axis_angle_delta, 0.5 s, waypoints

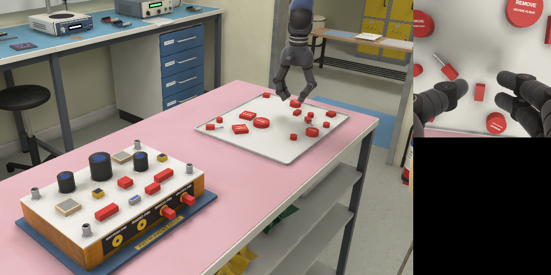R 676 -624 91, -1 0 -100, 100 3 -1, 35, tips 0 -29 177, 15 28 178, -15 28 178. Base. Camera 108 608 616, 54 -70 -46, -79 -61 0

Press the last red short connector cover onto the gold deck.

position: -0.3 -4.1 -3.4; rotation: -0.04 -0.05 -1.00 3.6; gripper: 3.5; thumb: 0.0 0.0 0.0; index: 0.0 0.0 0.0; middle: 0.0 0.0 0.0
